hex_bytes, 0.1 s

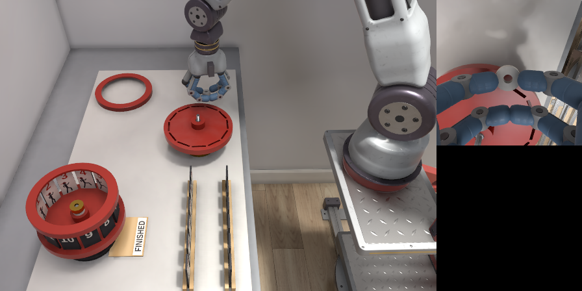R -27 679 843, 0 100 1, 97 0 22, 16, tips 18 -17 131, 18 15 131, -18 6 130, -18 -6 130. Base. Camera 807, 0 72 70, 100 0 0

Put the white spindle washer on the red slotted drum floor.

703789797800800800FD1800800800800800800800800800800800800800800800
